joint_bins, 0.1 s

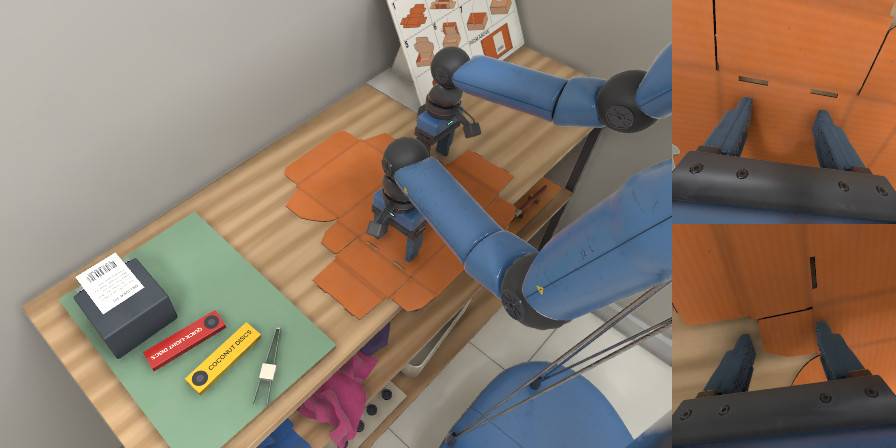R joints -6 23 61 4 -84 7, 566 -146 25, 0 7 -100, 1 100 7, 68. L joints -19 11 77 0 -88 -72, 477 79 15, 0 0 -100, 100 -2 0, 68. Torso joints 790. Base. Camera 94 630 890, 44 -45 -78, -72 -69 -1

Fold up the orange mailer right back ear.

127 129 124 128 131 129 184 128 128 128 128 128 128 184 128 128 128 128
